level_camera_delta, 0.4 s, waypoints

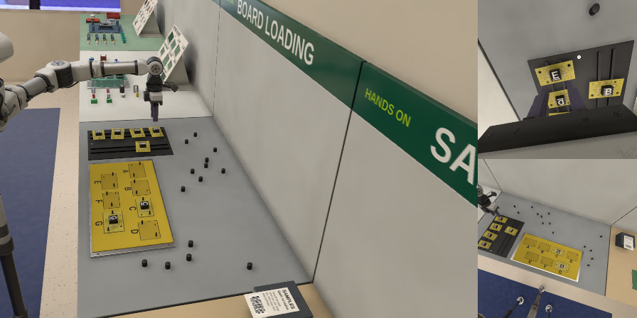R -295 792 1757, -1 100 -1, 34 0 -94, 35. Base. Camera 1729, 4 48 88, 100 -9 0

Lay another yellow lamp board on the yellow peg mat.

R506557505501499500500
